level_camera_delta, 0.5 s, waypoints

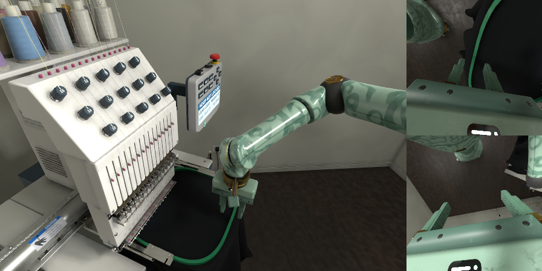R 603 48 513, 0 100 0, -100 0 -8, 110. L 90 545 432, 0 100 -1, -92 1 39, 41. Camera 1591, 1 55 83, 100 -2 0

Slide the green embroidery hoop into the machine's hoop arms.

R500500500 L501517501500500500500
